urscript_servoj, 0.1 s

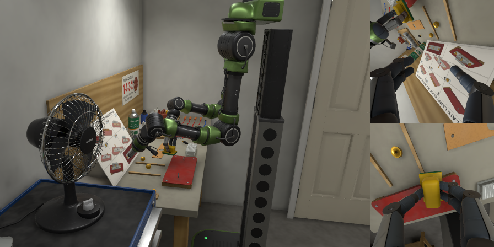R joints -35 -6 110 25 -75 139, 377 38 99, -1 -2 -100, -25 -97 2, 23, tips 0 -21 144, 12 19 146, -12 19 146. L joints 33 -4 112 32 -85 -129, 481 273 190, 30 -81 -50, 54 58 -61, 74, tips 0 46 145, 12 -45 147, -12 -45 147. Torso joints 750. Base. Camera 139 1495 700, 10 -95 -30, -99 -12 4
servoj([-0.6062, -0.1005, 1.9244, 0.4422, -1.3022, 2.4315]) # right
rq_move(208) # right
set_thumb([0.000, -0.021, 0.144]) # right
set_index([0.012, 0.019, 0.146]) # right
set_middle([-0.012, 0.019, 0.146]) # right
servoj([0.5800, -0.0647, 1.9498, 0.5588, -1.4800, -2.2565]) # left
rq_move(106) # left
set_thumb([0.000, 0.046, 0.145]) # left
set_index([0.012, -0.045, 0.147]) # left
set_middle([-0.012, -0.045, 0.147]) # left
set_torso([0.750])
set_base([0.000, 0.000, 0.0000])

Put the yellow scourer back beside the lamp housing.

servoj([-0.4035, -0.1545, 1.9873, 0.4651, -1.3553, 2.3648]) # right
rq_move(238) # right
set_thumb([0.000, 0.007, 0.131]) # right
set_index([0.012, -0.005, 0.135]) # right
set_middle([-0.012, -0.006, 0.135]) # right
servoj([0.5795, -0.0650, 1.9496, 0.5581, -1.4792, -2.2566]) # left
rq_move(105) # left
set_base([0.000, 0.000, 0.0001])
